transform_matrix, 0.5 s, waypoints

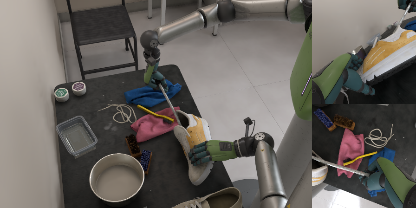R 547 -154 116, -70 2 -71, 69 24 -68, 0, tips 14 45 123, 21 50 125, 5 48 125, -13 47 122, -27 49 109. L 383 132 74, 46 2 -89, -88 -10 -46, 75, tips 16 0 126, 20 -92 126, 4 -87 127, -13 -85 122, -28 -85 109. Camera 461 805 1101, 9 -66 -75, -99 -13 0
right matrix: -0.157 0.692 -0.704 0.547 0.972 0.235 0.015 -0.154 0.176 -0.682 -0.710 0.116; gripper: 0.000; thumb: 0.014 0.045 0.123; index: 0.021 0.050 0.125; middle: 0.005 0.048 0.125; ring: -0.013 0.047 0.122; little: -0.027 0.049 0.109
left matrix: 0.095 -0.884 0.458 0.383 -0.995 -0.098 0.019 0.132 0.028 -0.458 -0.889 0.074; gripper: 0.075; thumb: 0.016 0.000 0.126; index: 0.020 -0.092 0.126; middle: 0.004 -0.087 0.127; ring: -0.013 -0.085 0.122; little: -0.028 -0.085 0.109

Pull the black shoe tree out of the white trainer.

right matrix: -0.176 0.677 -0.714 0.564 0.974 0.222 -0.029 -0.165 0.139 -0.701 -0.699 0.127; thumb: 0.018 0.062 0.115; index: 0.019 0.036 0.119; middle: 0.004 0.043 0.122; ring: -0.012 0.046 0.122; little: -0.028 0.049 0.109
left matrix: 0.094 -0.885 0.456 0.382 -0.995 -0.094 0.022 0.136 0.024 -0.455 -0.890 0.069; gripper: 0.060; thumb: 0.012 -0.021 0.128; index: 0.020 -0.069 0.125; middle: 0.005 -0.074 0.124; ring: -0.013 -0.079 0.122
